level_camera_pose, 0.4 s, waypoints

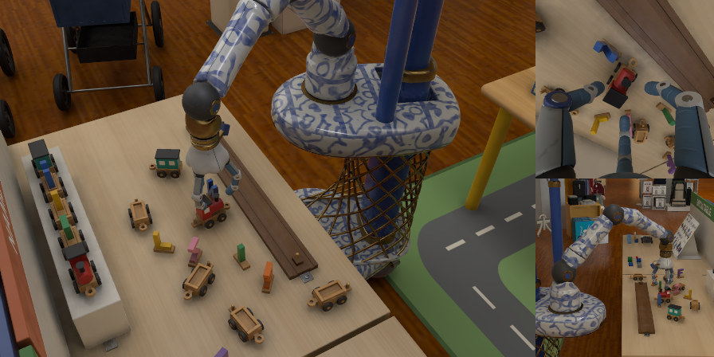R -128 878 865, 0 100 1, 63 1 -78, 65, tips 0 -41 147, 35 20 146, -35 20 147. Base. Camera 1796, 0 70 72, 100 0 0
R468720466500600501563501422065t500500500i500500500m500500500 B500500500

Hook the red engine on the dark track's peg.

R468728466500600501562501422065t500502500i499500500m501500500
